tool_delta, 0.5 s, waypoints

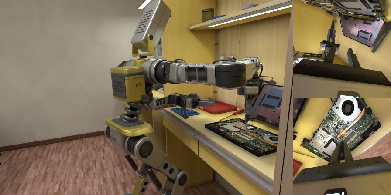R 443 274 827, 0 100 0, -28 0 -96, 13. L 322 259 952, 90 0 -43, 43 0 90, 36. Base. Camera 399, -1 22 98, 100 5 0

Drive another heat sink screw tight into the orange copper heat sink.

R499501503500500638487 L500500501
